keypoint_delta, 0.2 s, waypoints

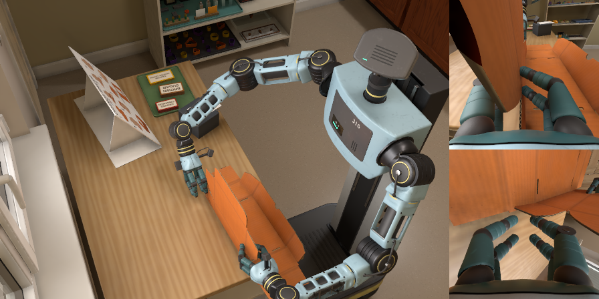R -71 1434 991, 29 72 -63, 31 -69 -65, 17, tips 19 -17 131, 19 17 131, -19 17 131, -19 -18 131. L 88 1392 742, -47 23 85, 88 6 47, 0, tips 19 -1 127, 19 -14 130, -19 -11 132, -19 2 128. Base. Camera 1477, 1 77 63, 100 -1 0

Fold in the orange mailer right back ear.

R535502515506502503510495499t500500500i500500500m500500500r500500500 L499508501502504500502504500t499486491i500531481m500535475r500476483 B500500500
